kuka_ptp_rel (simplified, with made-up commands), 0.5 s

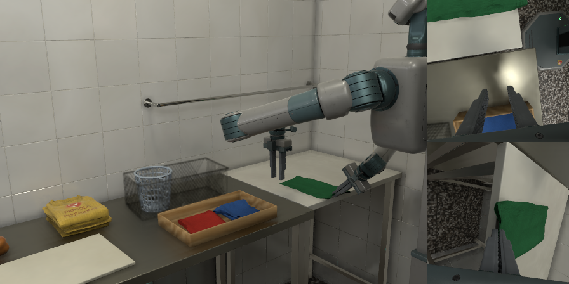R joints 52 32 -117 126 -8 -91 20, 462 -118 19, 71 5 -71, 70 4 71, 2. L joints 68 36 -84 107 73 -89 -16, 549 156 134, -3 0 -100, -100 -6 3, 40. Torso joints 932. Base. Camera -767 1295 710, 83 -51 -24, -53 -85 -2

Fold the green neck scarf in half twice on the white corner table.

R: PTP_REL {A1 -0.31, A2 -0.12, A3 -0.05, A4 -0.15, A5 -0.26, A6 -0.08, A7 0.06}
R: GRIP(0.1)
L: PTP_REL {A1 0.00, A2 -0.02, A3 0.00, A4 -0.05, A5 0.01, A6 0.00, A7 -0.03}
